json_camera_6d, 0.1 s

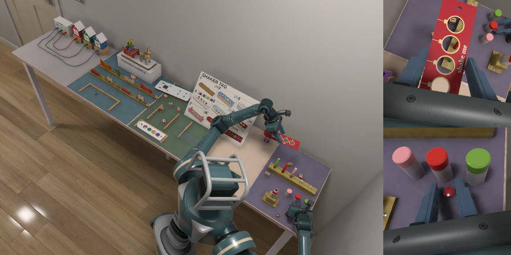R 551 405 1658, 17 -21 96, 96 26 -11, 24. L 463 46 1643, 50 72 49, -40 69 -60, 55. Base. Camera 1518, 8 -63 -77
{"right": {"position": [0.551, 0.405, 1.658], "rotation": [0.227, -0.944, -0.241, 0.959, 0.259, -0.111], "gripper": 0.024}, "left": {"position": [0.463, 0.046, 1.643], "rotation": [0.771, -0.103, -0.628, -0.399, 0.691, -0.603], "gripper": 0.055}, "base": [0.000, 0.000, 0.000]}

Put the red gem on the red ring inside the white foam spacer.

{"right": {"position": [0.551, 0.408, 1.664], "rotation": [0.227, -0.943, -0.242, 0.959, 0.260, -0.112], "gripper": 0.024}, "left": {"position": [0.463, 0.046, 1.643], "rotation": [0.770, -0.103, -0.629, -0.399, 0.692, -0.602], "gripper": 0.054}, "base": [0.000, 0.000, 0.000]}
